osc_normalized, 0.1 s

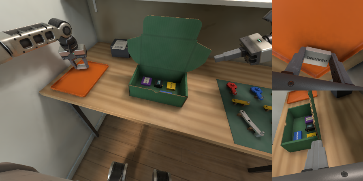R 528 -240 162, 10 84 -53, 99 -12 0, 0. L 567 396 28, 16 6 -98, -35 94 0, 49. Base. Head 9 49. Camera 118 13 391, 65 10 -75, 16 -99 0

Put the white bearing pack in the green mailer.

[0.000, 0.000, 0.000, 0.000, 0.000, 0.000, 1.00, -0.042, -0.120, 0.051, -0.001, 0.002, -0.037, 0.38, 0.000, 0.000, 0.000, 0.000, 0.000]
